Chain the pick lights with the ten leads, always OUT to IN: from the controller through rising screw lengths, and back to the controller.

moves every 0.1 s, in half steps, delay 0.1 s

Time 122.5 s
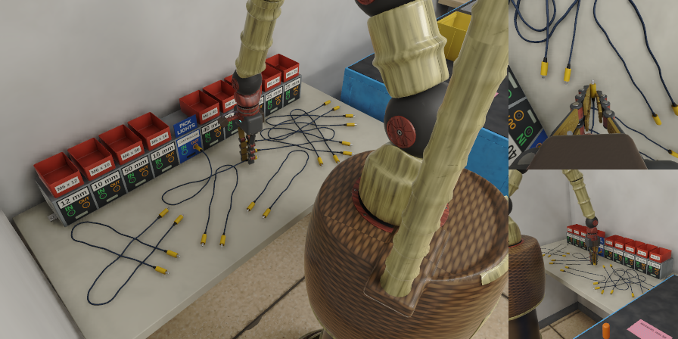C542 R496710494500600500550500414011e523546455

R423472452498454498500
R402492441500450498500
R390498436500448500500
R388498432498446502500
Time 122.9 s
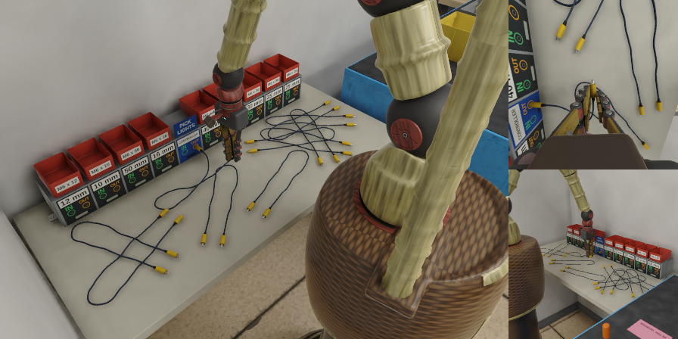C542 R483703485501600500575499434011e516542447

R390496430498446502500
R392498430498446502500
R390498432500446502500
R388498434498446502500
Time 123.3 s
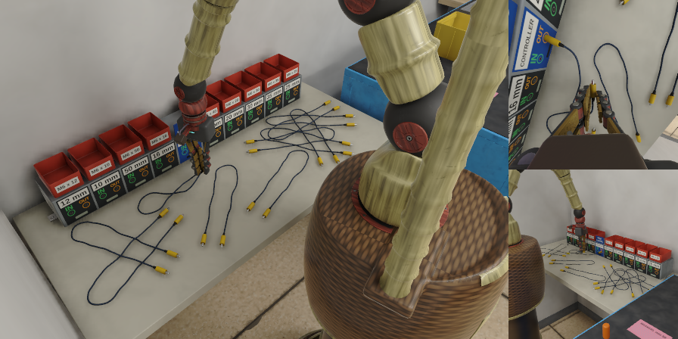C542 R459703471501600500595499468011e503544437

R388498434498446502500
R388498434498444502500
R390498434500444502500
R390496434500446502500
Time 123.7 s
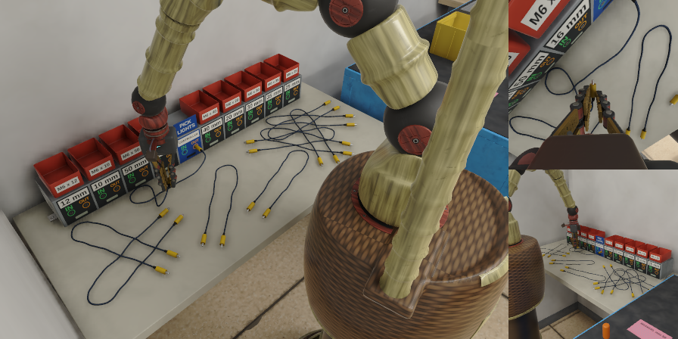C542 R436703458501600500600499507011e491550427

R392498436498446502500
R397500444498448502500
R405504455498452502500
R423512482498460502500
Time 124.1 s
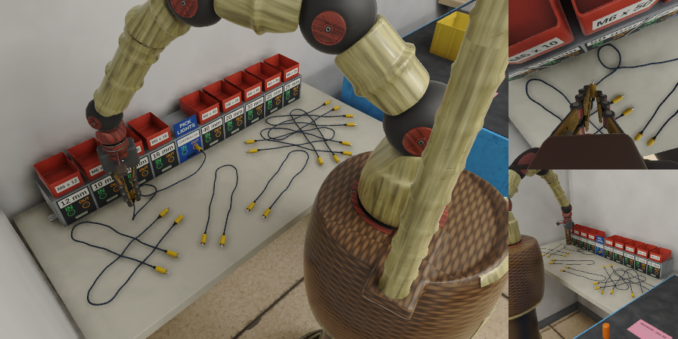C542 R413704445501600500590499544011e481558418

R440520509500468502500
R463518524500478504500
R481512521500488504500
R495502512500494502500
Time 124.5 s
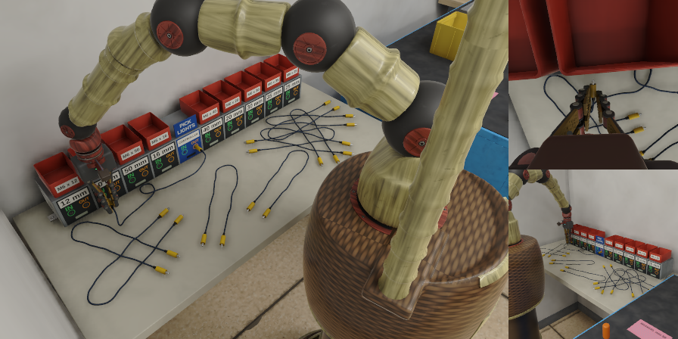C542 R399708444501600500577499564011e475569417

hold
hold
R502496500
hold
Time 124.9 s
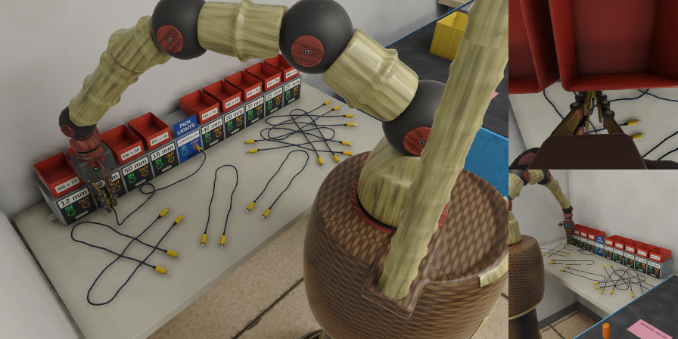C542 R398709445501600500575499566011e474571418

hold
R504496504
R504496504
hold
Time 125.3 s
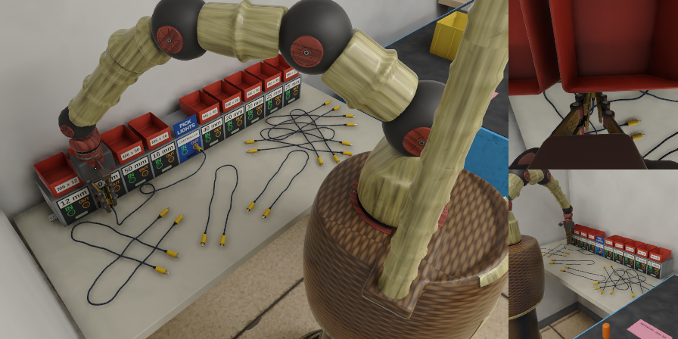C542 R398709445501600500575499566011e474571418

hold
R498496508496498496500
R493496514494494494500
R493496516494496494500
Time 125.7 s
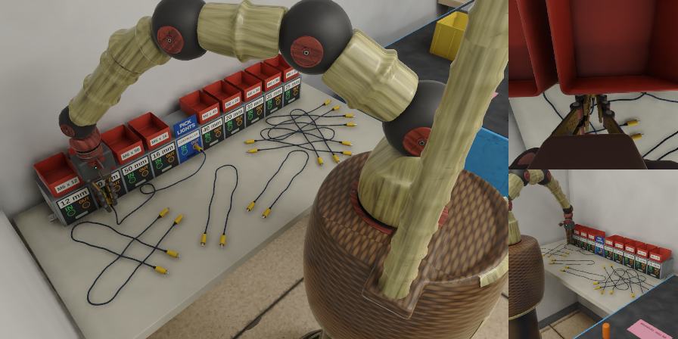C542 R397709446502600500574499567011e474572419

R495496512498498498500
R495494510
R493492510502500504500
R489490515
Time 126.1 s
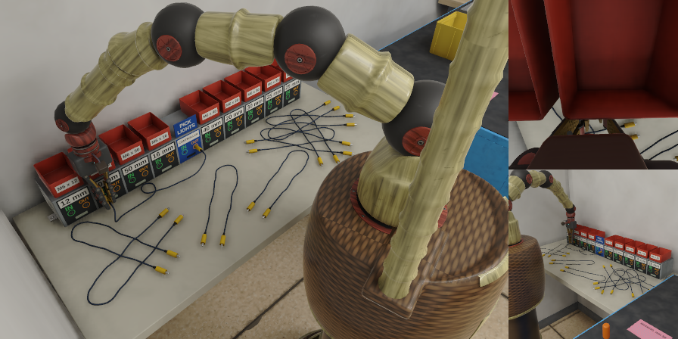C542 R396709448505600496573499568011e473576421

R489490515504500504500
R487490517
R487490517
R489488515502500506500
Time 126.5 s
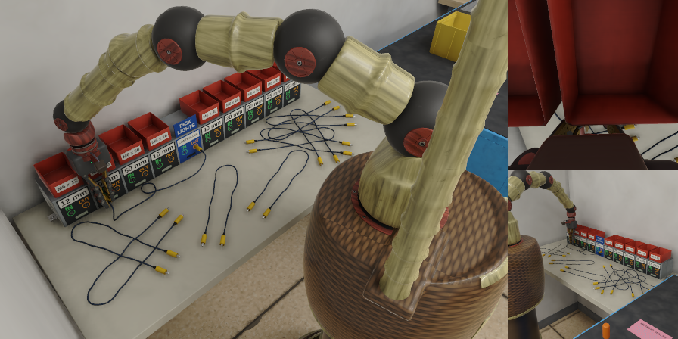C542 R395709450505600497573499569011e472578422

R485486519504500508500
hold
hold
R494490508502500504515
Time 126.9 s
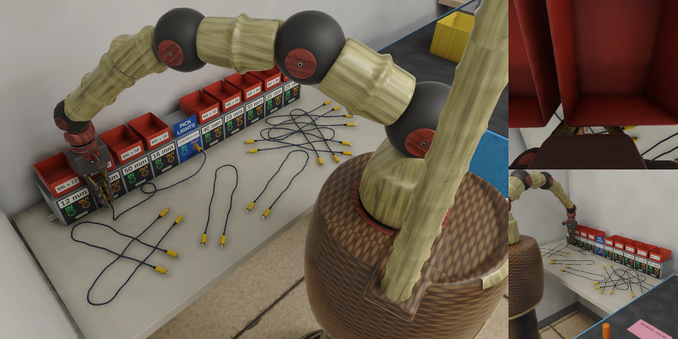C542 R395709450504600497573499569011e472579422

R502494502500500500500
R502496500
R504496502
hold
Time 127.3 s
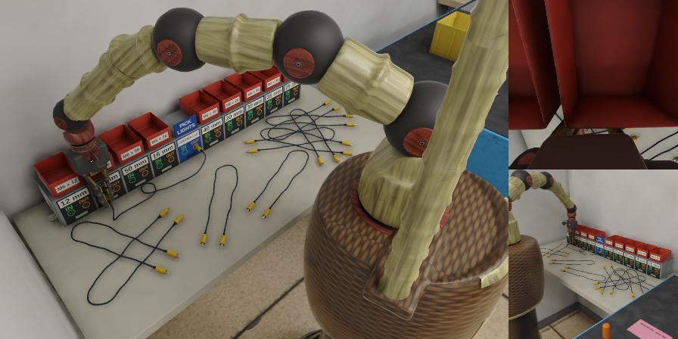C542 R395709450505600496573499569011e472578422

hold
hold
hold
hold
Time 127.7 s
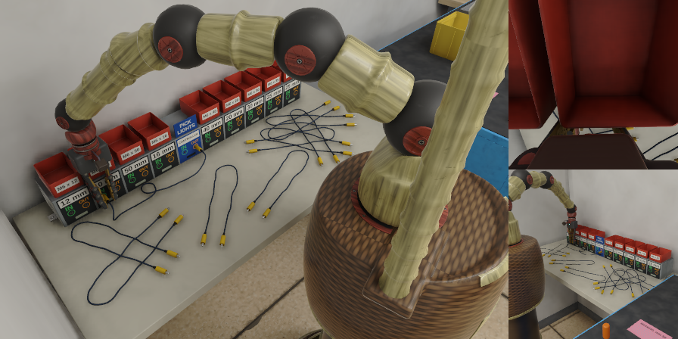C542 R395709450504600497573500568026e473577422

hold
hold
hold
hold
R504496498
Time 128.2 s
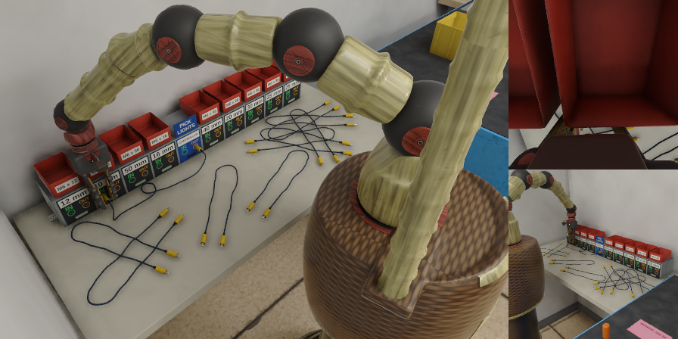C542 R395709450504600497573499568026e473577422

R504496498
hold
R504494500
hold
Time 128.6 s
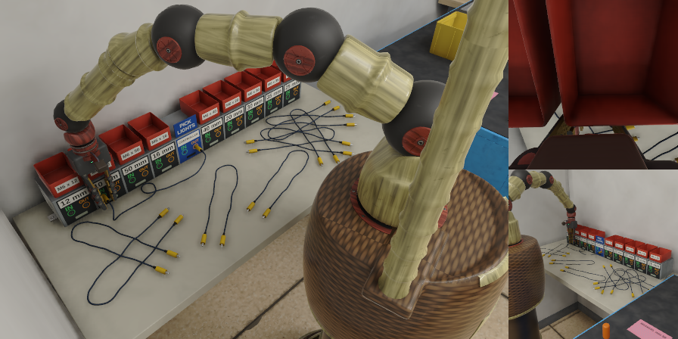C542 R395709450504600497573499568026e473577421

hold
R512476493500498502500
R519456483500492502500
R529448474502474502500
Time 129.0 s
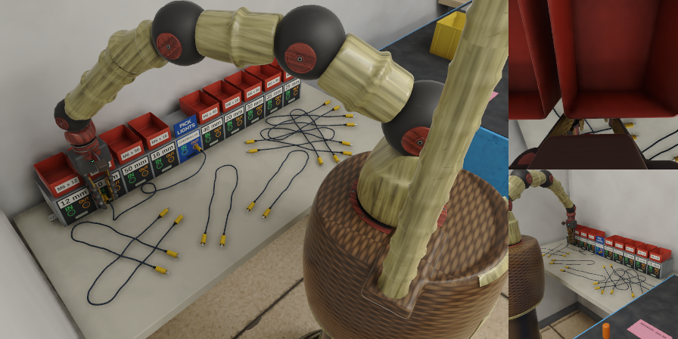C542 R396706449503600497572500569026e473575421

R538460468502452500500
R546478465500424500500
R548492463500402500500
R552502461500392500500
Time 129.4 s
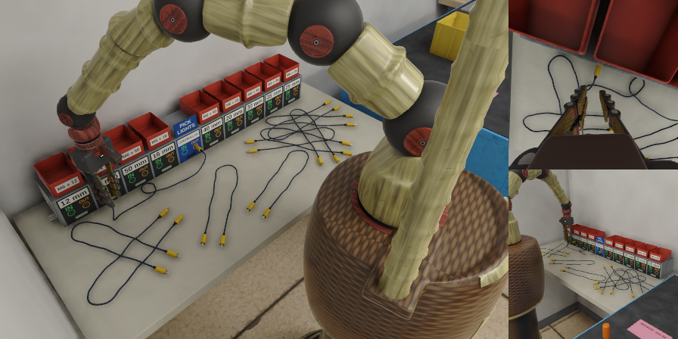C542 R403700442503600499538500592026e477562417

R552502459500388500500
R552500459500388500500
R554500459500388500500
R554500459498388500500
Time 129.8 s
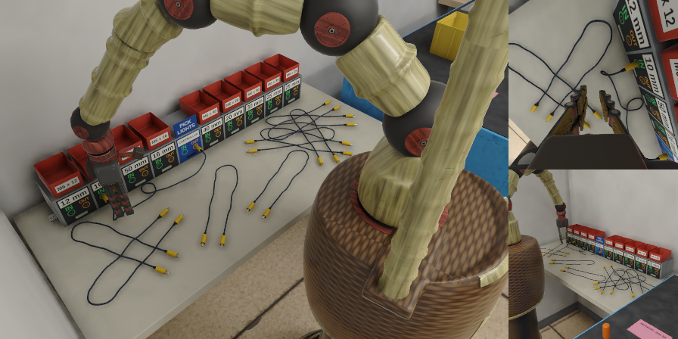C542 R413701434502600502461499592026e480555412

R554500459498388500500
R552500459498388500500
R552502459498388500500
R552502459498388500500
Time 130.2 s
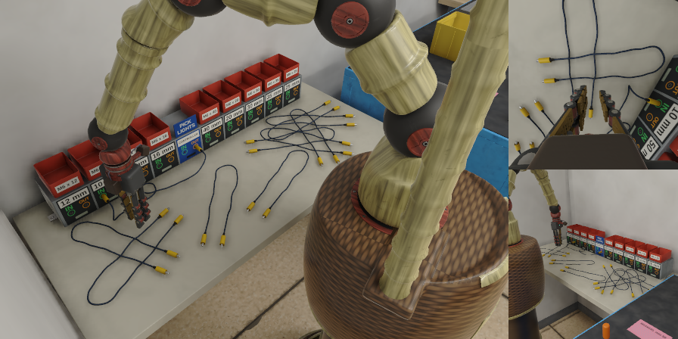C542 R424702425500600502407500536026e484548408

R552500459500388500500
R554500459500388498500
R552500459498388498500
R550502461498394498500
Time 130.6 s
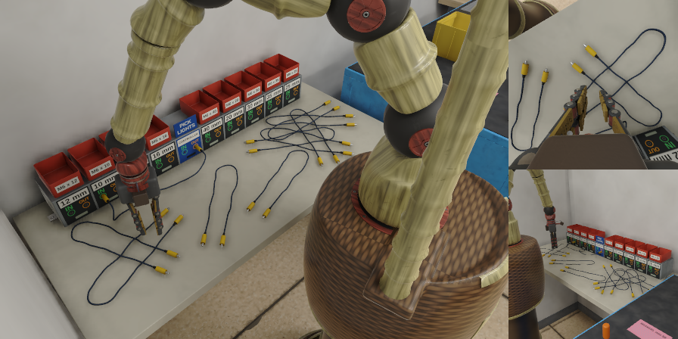C542 R434702416500600501409500458026e488543404

R544500465498404498500
R537500474500426498500
R525498483500450500500
R516498491500474500500
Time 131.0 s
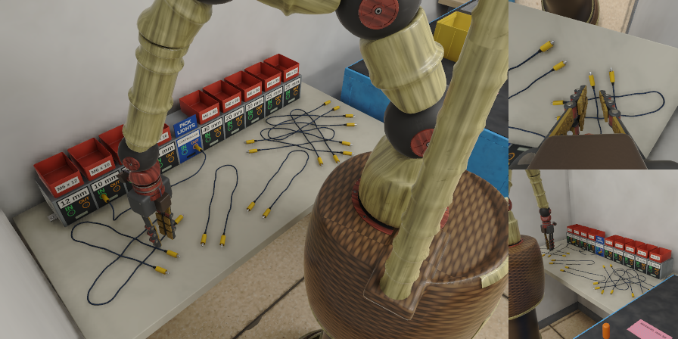C542 R442703410500600500450500413026e490541400

hold
hold
hold
hold
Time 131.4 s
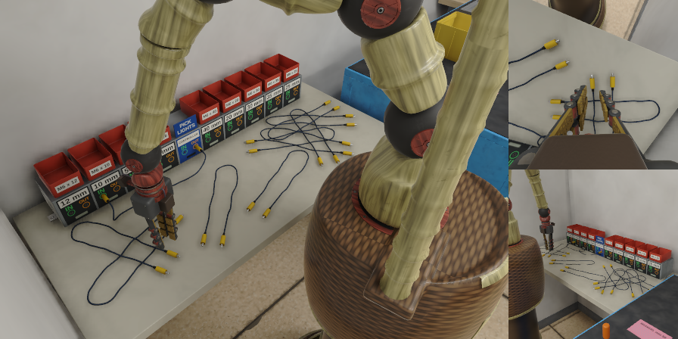C542 R443703409500600500457500410026e491540400

hold
R502496500
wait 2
R502498502
hold
R502500502
R504512502
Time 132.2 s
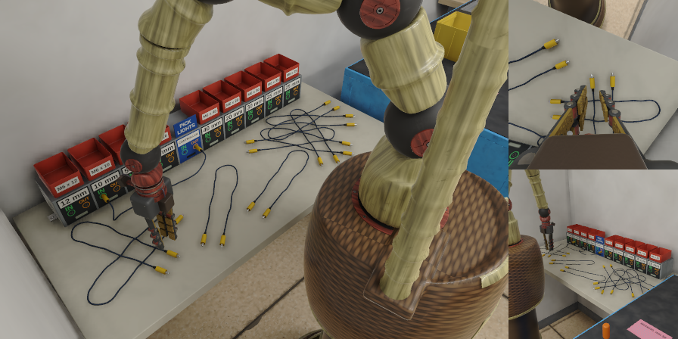C542 R443703409500600500456500410026e490541400

R504530502
R504548502
R504556502500500500474
R506546500
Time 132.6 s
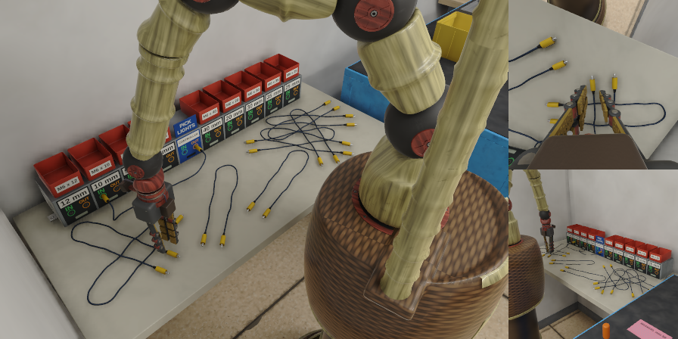C542 R443709409500600500456500410026e488545400

R504528500
R502510500
hold
hold
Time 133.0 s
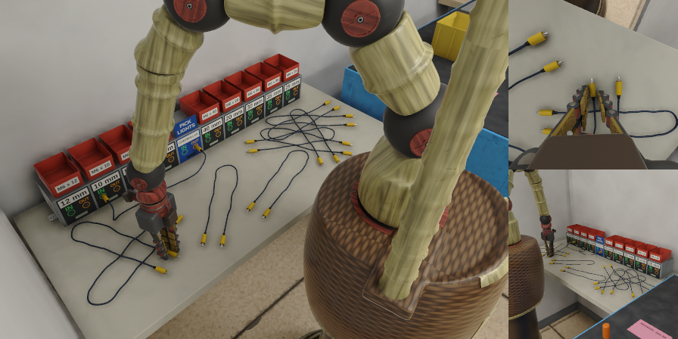C542 R443717409501600500456500410015e485551401

hold
hold
R502478502500510500500
R502458502500522500500
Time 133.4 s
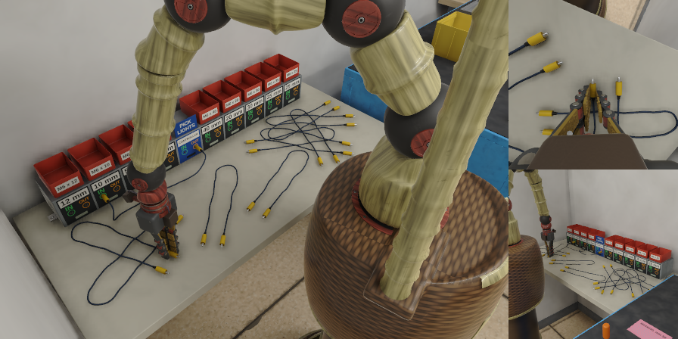C542 R443717409500600500456500410011e485551401

R500434504500538502500
R498428508500554500500
R487442519500574500500
R478470531498588498500
